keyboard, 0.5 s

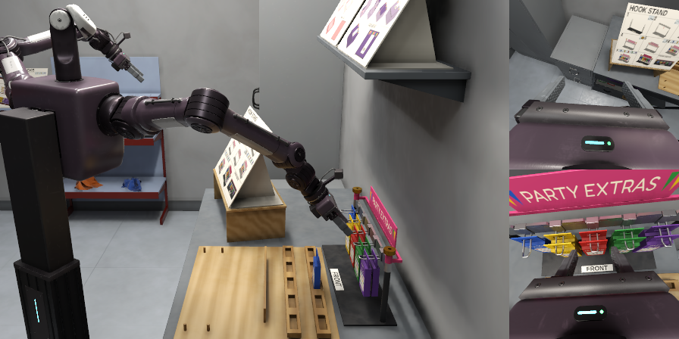R 263 640 1311, 65 76 0, 1 0 -100, 63. L -466 317 2030, 68 72 16, 23 0 -97, 110. Base. Camera 827, 0 33 94, 100 0 0

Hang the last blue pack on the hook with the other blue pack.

R> a79 f9 s21 e1 z11
